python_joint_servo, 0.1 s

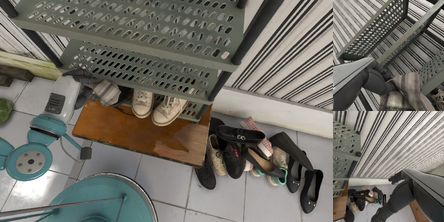R joints 112 12 -97 107 -119 86 -82, 503 17 936, 0 0 -100, 100 0 0, 96, tips 15 -12 123, 21 106 124, 4 106 125. L joints -15 27 -40 87 -85 -88 131, 284 364 608, 53 53 -66, -46 -47 -75, 1, tips 16 -34 125, 22 -51 126, 9 -51 126. Torso joints 218. Camera 321 69 997, 22 29 -93, 85 -52 4
right.servo_j([1.955, 0.210, -1.695, 1.874, -2.075, 1.509, -1.432])
right.gripper.move(0.096)
right.move_thumb(0.015, -0.012, 0.123)
right.move_index(0.021, 0.106, 0.124)
right.move_middle(0.004, 0.106, 0.125)
left.servo_j([-0.267, 0.470, -0.695, 1.523, -1.481, -1.544, 2.279])
left.gripper.move(0.001)
left.move_thumb(0.016, -0.034, 0.125)
left.move_index(0.022, -0.051, 0.126)
left.move_middle(0.009, -0.051, 0.126)
torso.move(0.218)

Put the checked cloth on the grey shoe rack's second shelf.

left.servo_j([-0.186, 0.471, -0.673, 1.397, -1.502, -1.528, 2.346])
left.gripper.move(0.000)
left.move_thumb(0.019, -0.070, 0.109)
left.move_index(0.018, -0.027, 0.114)
left.move_middle(0.005, -0.039, 0.119)
